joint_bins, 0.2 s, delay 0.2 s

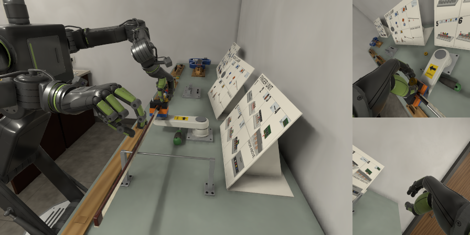R joints 103 83 -111 126 -2 -49 95, 540 -363 269, 72 -8 -69, 68 -9 72, 20, tips 15 29 124, 23 64 125, 7 65 125, -10 40 66, -22 39 59. L joints 100 16 -103 91 72 -105 132, 517 99 166, 0 -1 -100, -50 -87 1, 21, tips 15 -28 125, 23 -64 125, 7 -64 126, -10 -41 66, -21 -39 59. Torso joints 458. Base. Camera 673 -737 470, -12 90 -42, 99 14 1

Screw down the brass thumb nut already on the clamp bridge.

128 128 128 128 128 128 128 53 128 128 128 128 128 128 128 128 128 128 128 128 128 128 128 128 128 128 128 128 128 128 7 129 119 125 128 129 127 127 134 127 128 128 128 128 128 128 128 128 128 128
